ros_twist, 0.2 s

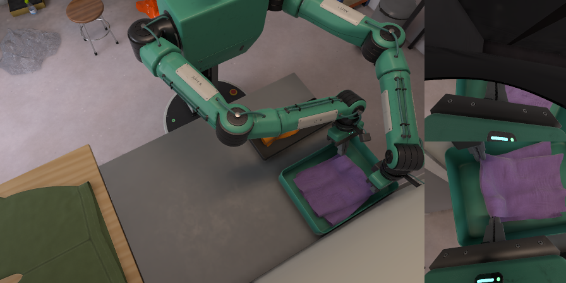R 639 202 824, 40 -1 -91, -1 -100 1, 2. L 800 211 826, 16 0 -99, 0 -100 0, 2. Base. Camera 776 -379 1767, -38 19 -91, 48 88 -2

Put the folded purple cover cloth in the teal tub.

right_twist: {linear: {x: 0.001, y: 0.096, z: -0.101}, angular: {x: 0.00, y: 0.00, z: 0.00}}
right_gripper: {position: 0.003}
left_twist: {linear: {x: 0.001, y: 0.098, z: -0.101}, angular: {x: 0.00, y: 0.00, z: 0.00}}
left_gripper: {position: 0.004}
cmd_vel: {linear: {x: 0.000, y: 0.000}, angular: {z: 0.00}}
